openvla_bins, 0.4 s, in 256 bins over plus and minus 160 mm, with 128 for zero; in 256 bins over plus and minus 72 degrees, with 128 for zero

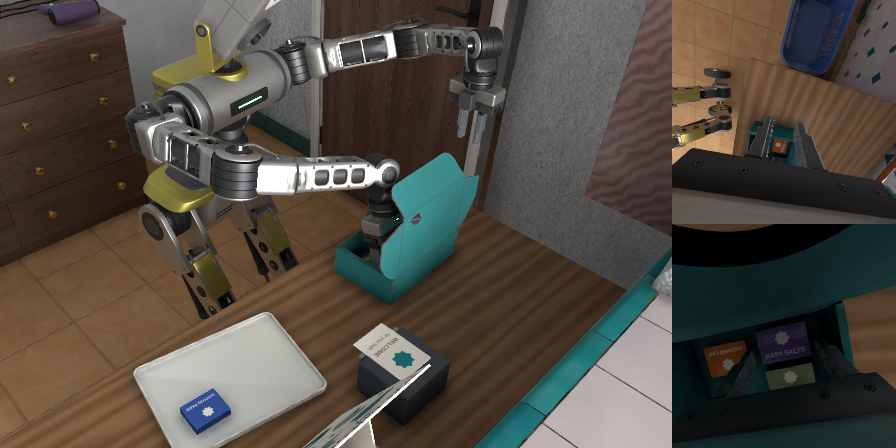R 123 79 1345, 17 88 45, -67 44 -60, 82. L 295 -198 1421, -3 80 60, 74 42 -52, 29. Base. Camera 928, 3 -79 -61

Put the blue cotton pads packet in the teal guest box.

108 94 103 129 128 129 190 128 128 128 128 128 128 68 128 128 128
